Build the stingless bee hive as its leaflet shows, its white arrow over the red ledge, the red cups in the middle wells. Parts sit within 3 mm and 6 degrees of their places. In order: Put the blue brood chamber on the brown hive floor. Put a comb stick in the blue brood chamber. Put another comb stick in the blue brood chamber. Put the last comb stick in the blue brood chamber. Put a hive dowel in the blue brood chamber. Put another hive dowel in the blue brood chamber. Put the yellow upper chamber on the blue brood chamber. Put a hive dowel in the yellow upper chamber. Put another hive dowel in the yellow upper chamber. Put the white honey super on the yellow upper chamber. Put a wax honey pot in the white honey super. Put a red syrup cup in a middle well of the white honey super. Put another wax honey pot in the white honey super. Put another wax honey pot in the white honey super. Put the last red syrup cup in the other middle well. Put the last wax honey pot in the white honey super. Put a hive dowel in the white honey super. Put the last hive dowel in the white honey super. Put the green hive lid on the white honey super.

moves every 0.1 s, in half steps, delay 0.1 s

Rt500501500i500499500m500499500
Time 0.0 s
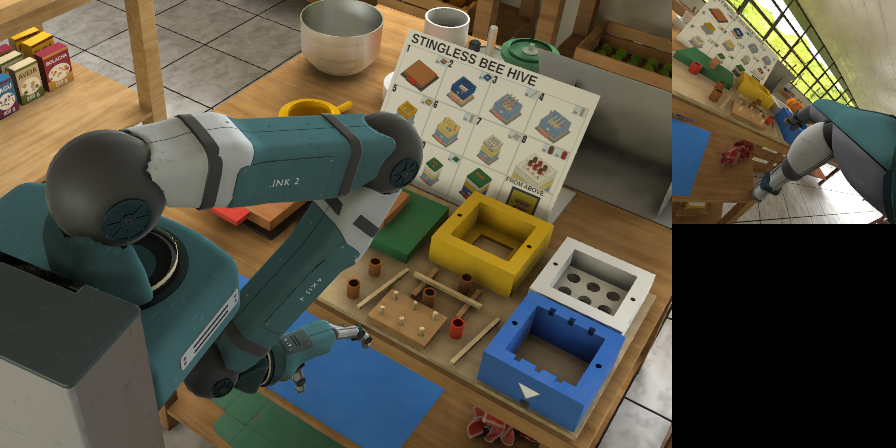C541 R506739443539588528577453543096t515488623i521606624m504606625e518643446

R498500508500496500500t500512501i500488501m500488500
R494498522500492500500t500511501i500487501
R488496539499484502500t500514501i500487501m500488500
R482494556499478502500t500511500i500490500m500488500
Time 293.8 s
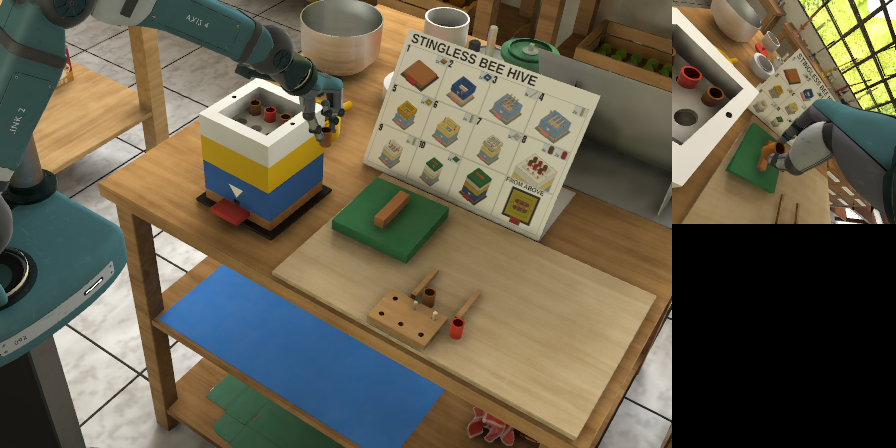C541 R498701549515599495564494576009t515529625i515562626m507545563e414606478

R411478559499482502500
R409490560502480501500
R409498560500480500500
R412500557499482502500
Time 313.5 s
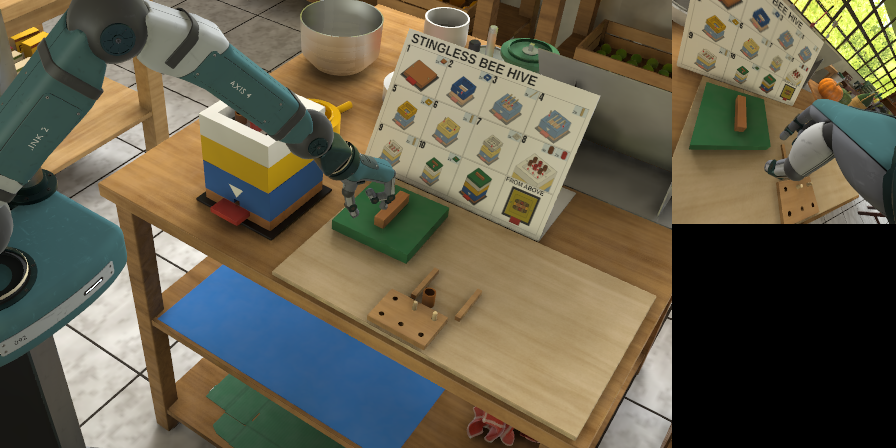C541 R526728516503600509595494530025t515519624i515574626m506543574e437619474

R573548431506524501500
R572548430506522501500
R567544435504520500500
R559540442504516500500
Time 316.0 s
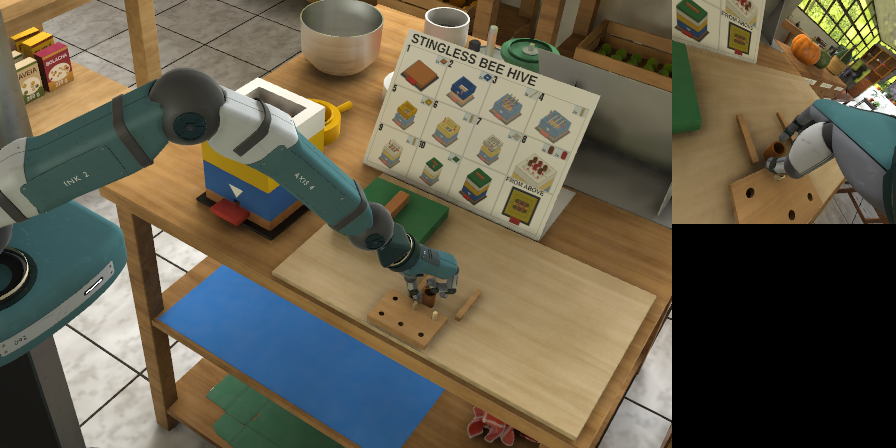C541 R550752494505599514600494505017t515525624i515569626m506543574e456642467

Rt500504500i500494500
Rt500504500i500494500
Rt500504500i500493500
Rt500505500i500493500
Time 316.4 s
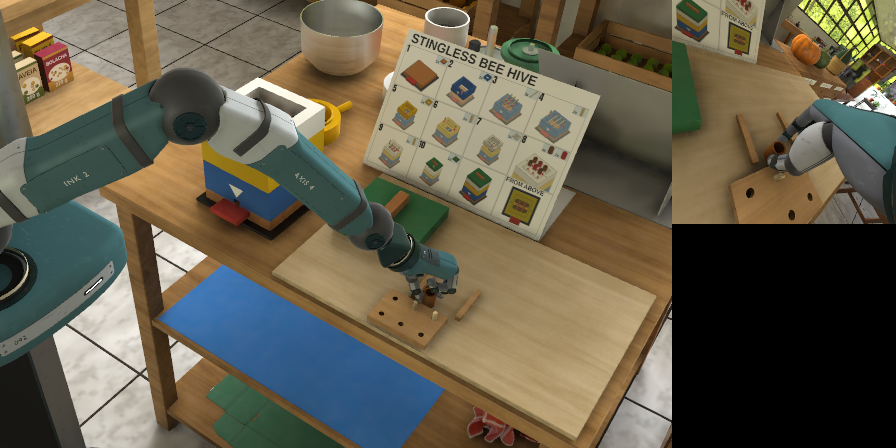C541 R550752494505599514600494505010t515528625i515563626m506543574e456642467

Rt500503499i500495498m500500499
Rt501507498i502492497m500500497
Rt501508497
Rt501511497i501491497m500500497
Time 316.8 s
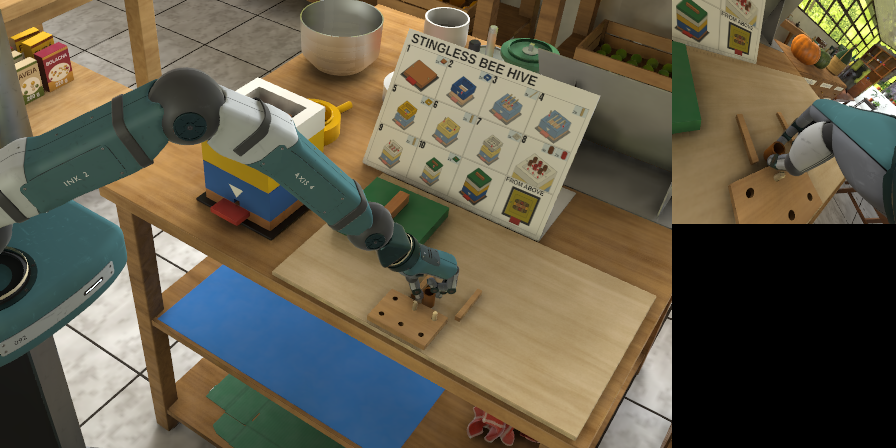C541 R550752494505599514600494505009t515528624i516561626m506544572e456642467

Rm500500497
Rt501509498m500500497
hold
Rm500500497
R500494500
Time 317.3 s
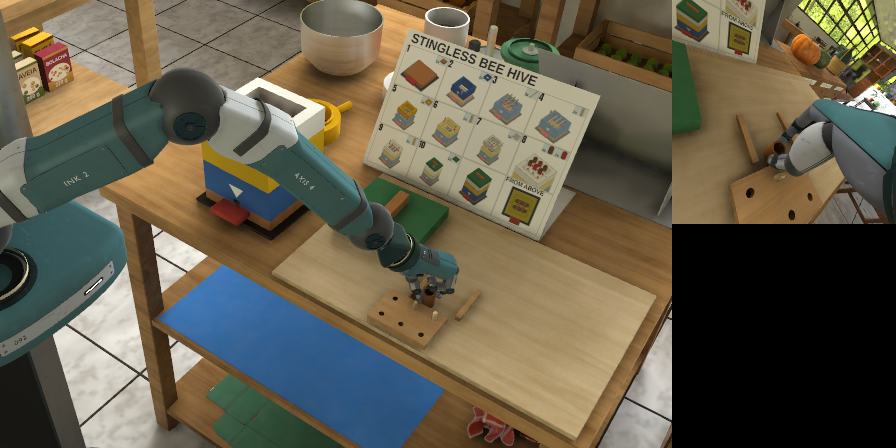C541 R550752494505599514600494505009t515528624i515561625m506544569e456642467

R500488500
R498476499i501492498m500500497
R497466501
R493452505
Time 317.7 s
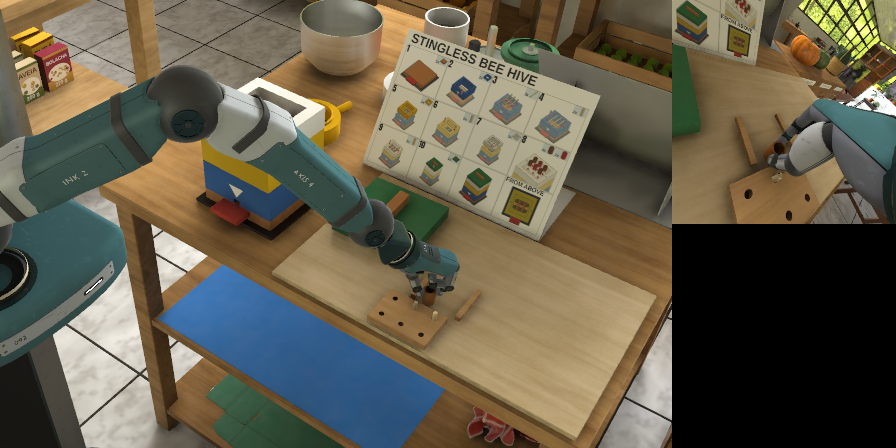C541 R550749494505599514600494505009t515529624i515561626m506544566e455639467

R485446513500498500500m500501498
R471446528500494500500
R455450543499492502500
R442450556499488502500
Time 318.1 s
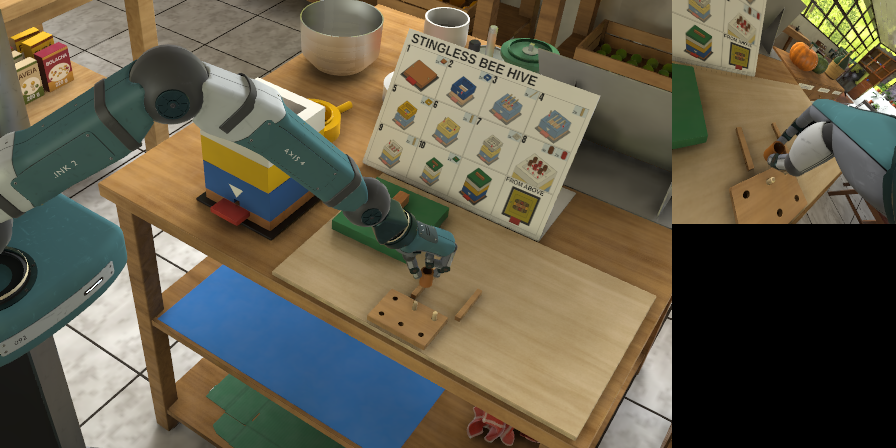C541 R546739498505599514599494508009t515529624i515561626m506545563e449630468

R434448563500486500500
R429446568500486500500
R427446569499484502500
R427446569499484502500
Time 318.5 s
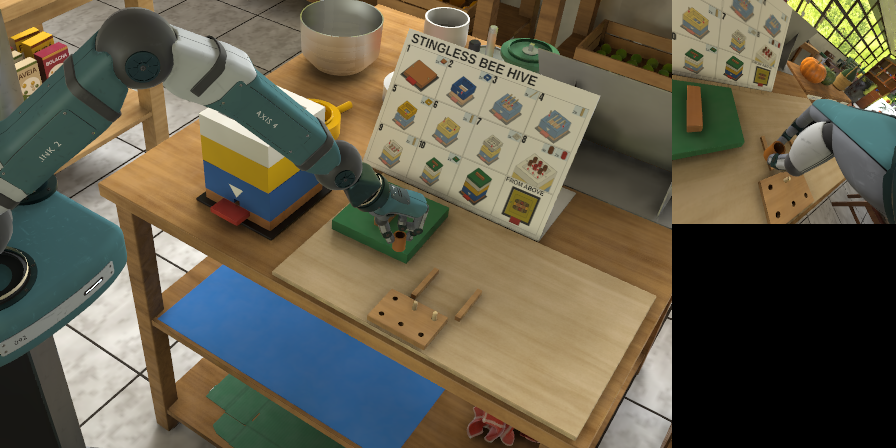C541 R532728510504599515598494517009t515529624i515561626m506545563e438620472

R428446570500484500500
R428446570502484501500
R428446570499484502500
R427448569499482502500
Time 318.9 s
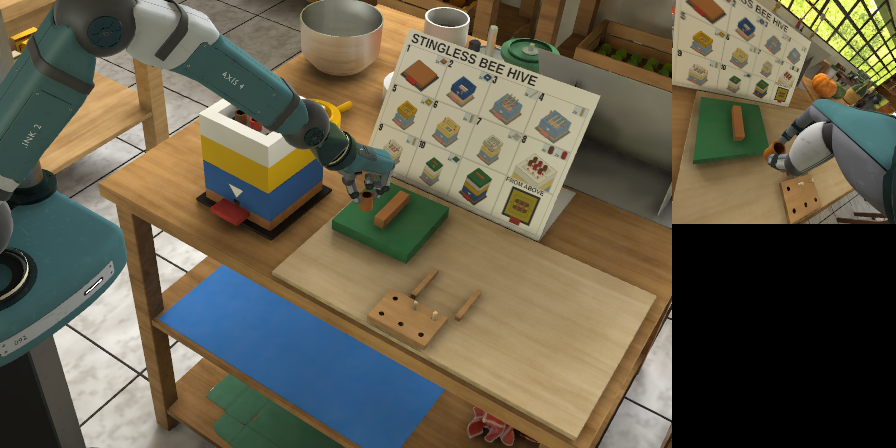C541 R517717524502599515596494529009t515529624i515561626m506545563e427612474

R428446570499482502500
R428446570502482501500
R428446572502482501500
R426448571500482500500
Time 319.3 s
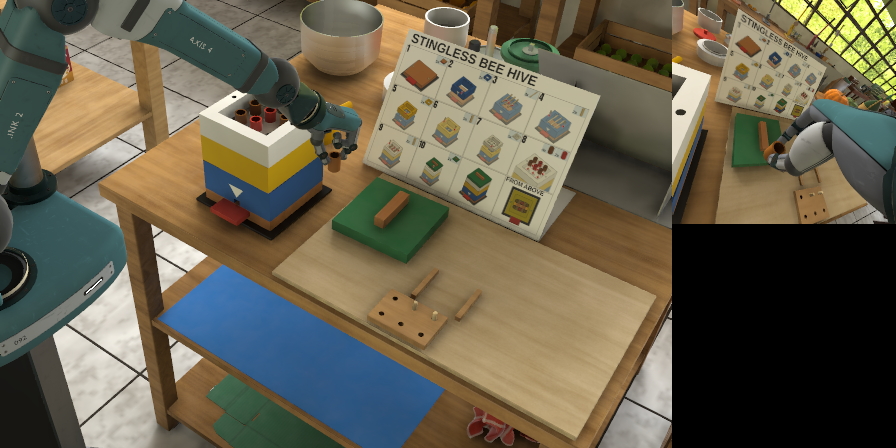C541 R503706537500599515591494541009t515529624i515561626m506545563e416606474

R426450571499482502500
R428464570499482502500
R432478567500482500500
R438492559500484500500
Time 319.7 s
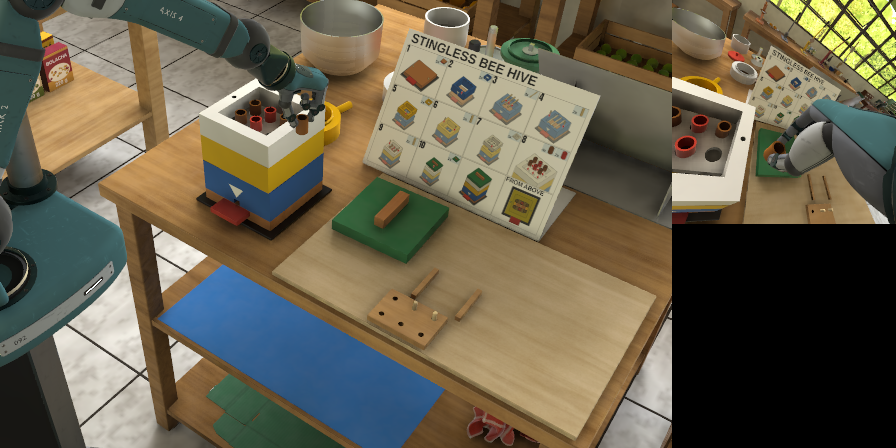C541 R488697551498599514585494552009t515529624i515561626m506545563e409603475

R447502550502486501500
R460518536502490501500
R472530526500494500500
R484542515
